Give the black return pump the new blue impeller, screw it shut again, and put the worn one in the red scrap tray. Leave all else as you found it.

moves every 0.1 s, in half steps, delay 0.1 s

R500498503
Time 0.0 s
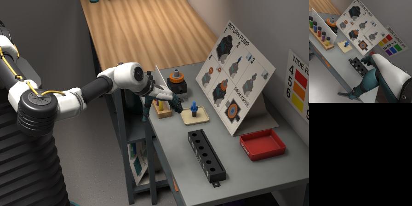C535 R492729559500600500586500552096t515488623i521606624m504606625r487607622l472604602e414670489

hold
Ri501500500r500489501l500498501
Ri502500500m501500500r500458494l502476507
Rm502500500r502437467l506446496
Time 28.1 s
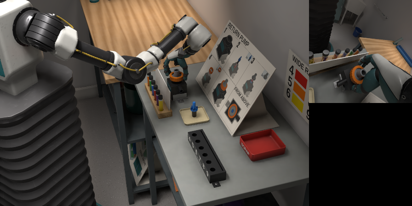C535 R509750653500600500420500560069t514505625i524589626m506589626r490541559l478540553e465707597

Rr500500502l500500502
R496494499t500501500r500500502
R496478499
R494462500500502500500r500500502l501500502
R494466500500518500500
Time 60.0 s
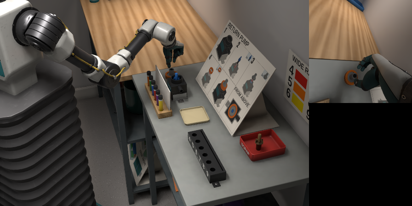C535 R504756689500600500533500595032t515523625i524570625m507570625r490540566l479539559e441719612

hold
R498508499
R498520499
R498534499
R500540500
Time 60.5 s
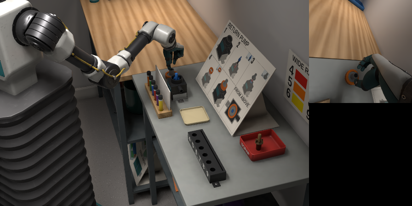C535 R504759689500600500533500595032t515523625i524570625m507570625r490540566l479539559e441719612

R497536500
R497522500
R497508500
hold
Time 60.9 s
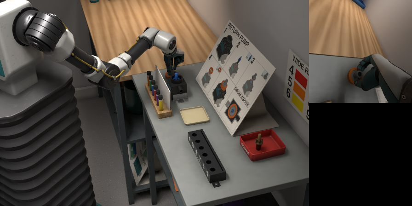C535 R504766689500600500533500595032t515523625i524570625m507570625r490540566l479539559e440720611

hold
Rt500507500i500496500m500495500
hold
Rt500507500i500495500m500494500
Rt500505500i500495500m500494500
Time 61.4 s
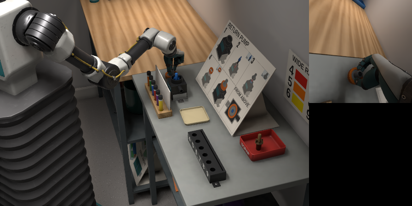C535 R504766689500600500533500595024t515528625i524567625m507567626r490540566l479539559e440720611

Rt500505500i500495500m500494500
Rt500500499i500495500m500500499
Rt500505499i499499500m499497499
Rt501512497i499497499m499494498r500500498l500501499
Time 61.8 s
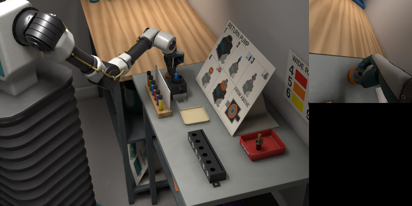C535 R504766689500600500533500595018t515530625i524562626m507563626r490540566l479539559e440720611

Rt501516495i499496498m499492497r500500497l501500497
Rt501514496i499495498m500493497l501500497
Ri499494498m500492497r500500497l501501497
Rt500513496r500500497l501500497
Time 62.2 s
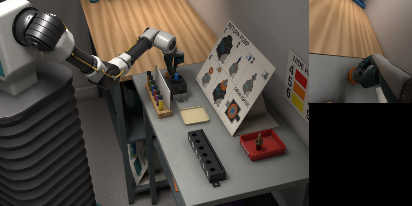C535 R505766689500600500533500595015t516533624i524563625m506563626r491540564l479539557e440720611

Rl500500498
Rr499500497l500500498
hold
Rr500501497l500501498
R497490500
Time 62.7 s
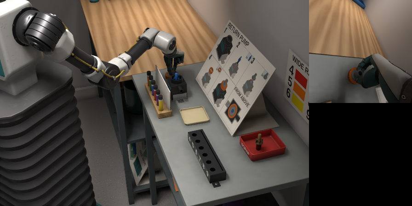C535 R505766689500600500533500595015t516532625i524563625m506563626r490540559l479540553e440720611

R497476500
R497454497r499501498l500501499
R497432495
R499412483
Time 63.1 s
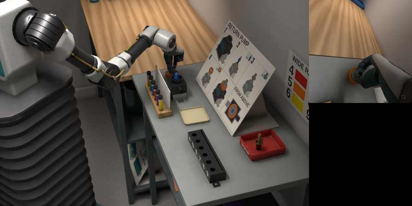C535 R504762689500600500533500595015t516532625i524563625m506563626r490541557l479541552e440720611

R502400467
R504402443t499514496i499493498r500501499
R507414424t500515495m500491496
R507428409t500517495i498492498m500490496
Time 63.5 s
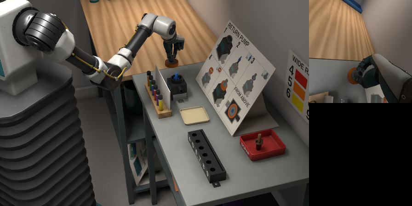C535 R505744683501600500533499594015t515532625i524562625m506563626r490542556l478541551e443720608

R507444399t501518494m500489496r500501500
R510462396
R510480398
R506500419
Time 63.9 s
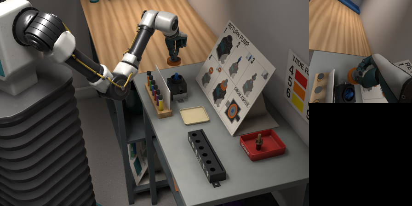C535 R507733664501600500533499594015t515532625i524562625m507563626r490543556l478541551e451722592

R501520446t501515495i499493498m499491496
R498532475t500513496i499494498m499492496l500501500
R498534493
R497526500m500492497
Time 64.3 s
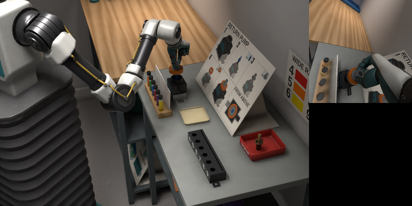C535 R509736652500600500533500595015t515532625i524562625m506562626r490543556l478542551e455722575

R499516502i499495498
R498506499
R498500499
hold
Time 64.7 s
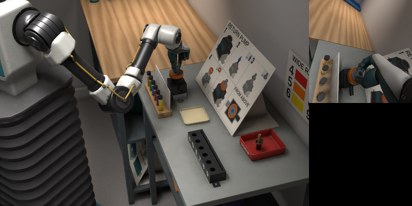C535 R509741652500600500533500595015t515532625i524562625m506563626r490543556l478542551e453723575

hold
hold
R497500503
R499506504
R500510503
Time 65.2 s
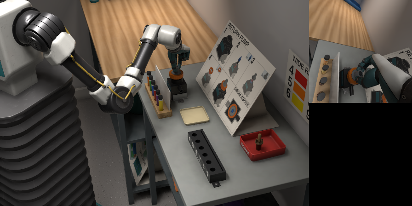C535 R509741652500600500533500595015t515532625i524562625m507563626r490543556l478542551e453724575

R499512502
R497512500
R497510500
R497506500
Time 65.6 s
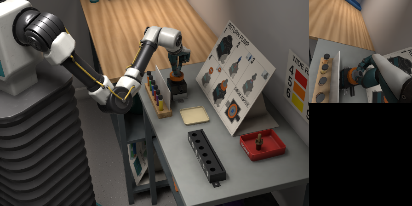C535 R509744652500600500533500595015t515532625i524562625m507563626r490543556l478542551e452724575

R497504500
hold
hold
hold
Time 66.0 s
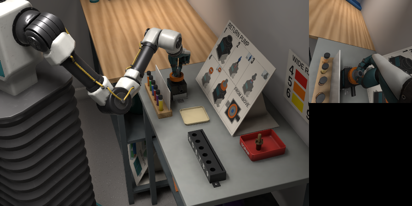C535 R509745652500600500533500595015t515532625i524562625m507563626r490543556l478542551e452725575

R497496500500488500500t501507498i500497499m500496498
R497496500500474500500t501500500i500499500m500499500
R499496502500458500500t500498500i500502500m500502500
R500498500500446500500t499496500i500504500m500504500
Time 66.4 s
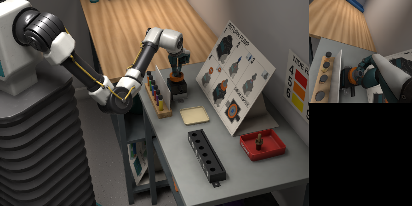C535 R509745652500600500525500597017t515531625i524562625m507563626r490543556l478542551e453724575

R498496499500440500500t499490499i500511500m500511499r500499502l500499501
R497496500500440500500t500479499i500521500m500520499r500498505l501498505
R497496500500440500500t500483500i500516501m500516500r500499504l500499503
R497496500500438500500t500491500i500508500r500497504l501499505
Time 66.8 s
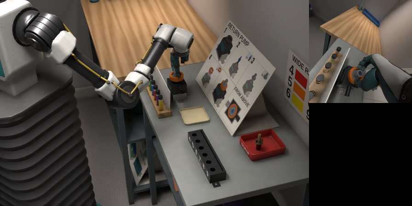C535 R509745652500600500487500599041t514519624i524575625m507575625r490542558l478541553e460719576

R497494500500438500500t500498500m500502500r500498504l501499504
R497496500500438500500
R497496500500438500500r500500502
R497496500500440500500r500500502l500500501
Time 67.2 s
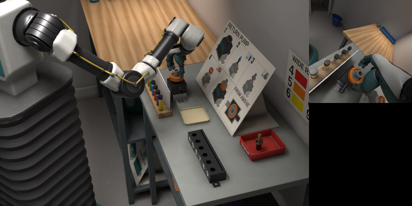C535 R509745652500600500447500585058t515510624i524583625m507584625r490540564l479539558e464713586

R497494500500450500500
R497496500500464500500t500495500i500505500m500504500r500501501
R496496499500480500500
R496496499
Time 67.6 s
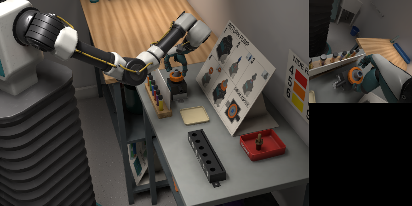C535 R509745652500600500422500562060t515509624i524584625m507585625r490540566l478539559e466707596

hold
R498498499
R498508499
R497518500
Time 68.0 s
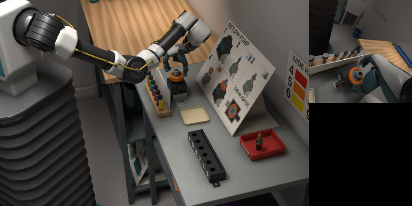C535 R509745652500600500419500559067t514505624i524588625m507587625r490540566l478540559e466706597

R496522499
R496516499t501501500
R497508500t501509500i499496500m500496500
R497502500t500503500i500497500m500498500
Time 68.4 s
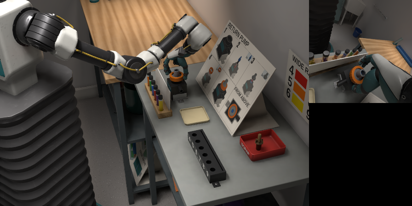C535 R509749652499600500420500559067t515506624i524588625m507588625r490540566l478540559e466707597

Rt500512499i499494500m500494499r500500499l500500499
Rt500498500i500499500m499500500r500500501l500499500
Rt500499500i500495500m500495500r500500501
Rt500506500i500497500m500497500
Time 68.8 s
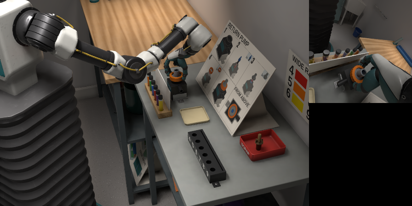C535 R509750652500600500420500559057t515512624i523583625m506583625r490540566l478539559e466707597

Rt501524496i499489499m500489498r500500497l501501498
Rt503538491i499483498m499484496
Rt504540489i499481497m499482495r500500497l501501497
Rt504537490i499480496r500500497
